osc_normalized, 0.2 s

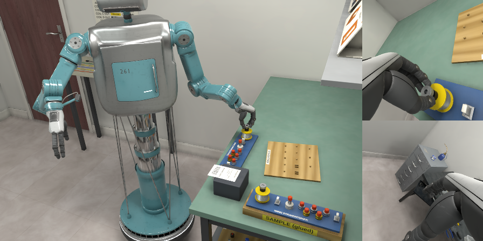R 492 -283 1081, 0 0 -100, 100 0 0, 96, tips 15 -12 123, 21 106 124, 4 106 125. L 223 503 907, 0 0 -100, 38 -93 0, 17, tips 15 -29 124, 24 -61 125, 6 -61 125. Base. Camera 1627 84 1778, -87 6 -49, 11 99 -7

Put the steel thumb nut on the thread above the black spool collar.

[0.000, 0.000, 0.000, 0.000, 0.000, 0.000, -1.00, 0.000, 0.000, 0.000, 0.000, 0.000, 0.000, 0.000, 0.000, 0.000, 0.002, -0.005, 0.001, 0.003, -0.001, -0.014, 0.97, 0.001, -0.013, -0.006, -0.002, 0.009, -0.007, 0.000, 0.000, 0.000, 0.000, 0.000, 0.000]
